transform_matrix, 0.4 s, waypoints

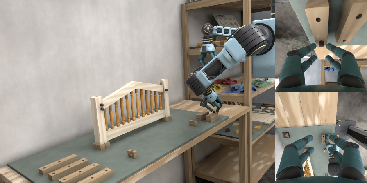R 531 -226 317, -2 0 -100, -100 0 2, 40, tips 18 -28 131, 19 28 131, -19 28 131, -19 -28 130. L 446 -147 77, -2 -57 -82, 100 -3 0, 23, tips 18 20 131, 19 -20 131, -19 -20 131, -19 20 131. Base. Camera -348 1189 485, 73 -66 -18, -68 -72 -8
right matrix: 0.005 -1.000 -0.018 0.531 -1.000 -0.005 -0.001 -0.226 0.001 0.018 -1.000 0.317; gripper: 0.040; thumb: 0.018 -0.028 0.131; index: 0.019 0.028 0.131; middle: -0.019 0.028 0.131; ring: -0.019 -0.028 0.130
left matrix: 0.031 0.999 -0.015 0.446 0.817 -0.034 -0.575 -0.147 -0.575 0.005 -0.818 0.077; gripper: 0.023; thumb: 0.018 0.020 0.131; index: 0.019 -0.020 0.131; middle: -0.019 -0.020 0.131; ring: -0.019 0.020 0.131
base: 0.000 0.000 0.000

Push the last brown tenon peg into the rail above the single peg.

right matrix: 0.005 -1.000 -0.019 0.531 -1.000 -0.005 -0.002 -0.226 0.002 0.019 -1.000 0.317; thumb: 0.019 -0.028 0.131
left matrix: 0.031 0.999 -0.015 0.446 0.818 -0.034 -0.575 -0.146 -0.575 0.005 -0.818 0.074; gripper: 0.008; thumb: 0.018 0.011 0.131; index: 0.019 -0.013 0.131; middle: -0.019 -0.014 0.131; ring: -0.019 0.013 0.131
